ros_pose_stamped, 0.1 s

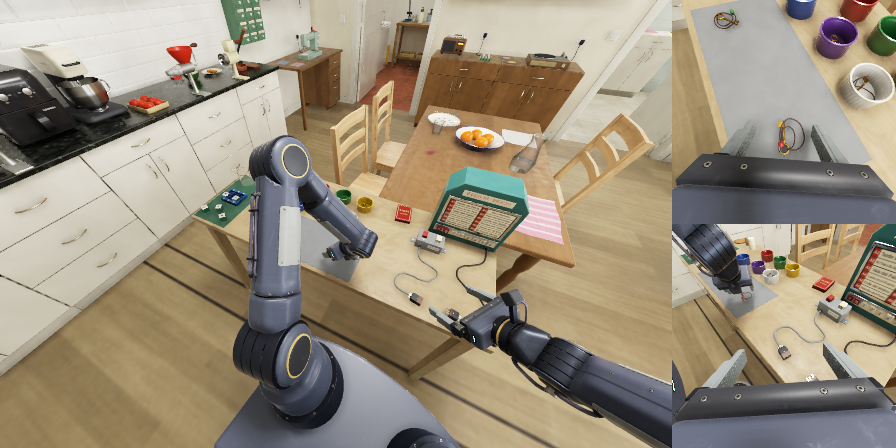R 393 -65 970, 43 68 -59, 86 -50 6, 110. L 434 324 840, 20 57 -80, 94 -33 0, 79. Camera 37 45 1515, 55 38 -74, 57 -82 0
right_pose: {position: {x: 0.3934, y: -0.0647, z: 0.9695}, orientation: {x: -0.766, y: -0.458, z: -0.402, w: 0.203}}
right_gripper: {position: 0.1100}
left_pose: {position: {x: 0.4340, y: 0.3242, z: 0.8398}, orientation: {x: -0.773, y: -0.549, z: -0.260, w: 0.184}}
left_gripper: {position: 0.0794}

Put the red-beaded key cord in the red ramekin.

right_pose: {position: {x: 0.3937, y: -0.0647, z: 0.9693}, orientation: {x: -0.766, y: -0.458, z: -0.403, w: 0.202}}
left_pose: {position: {x: 0.4339, y: 0.3260, z: 0.8270}, orientation: {x: -0.768, y: -0.556, z: -0.258, w: 0.186}}
left_gripper: {position: 0.0797}
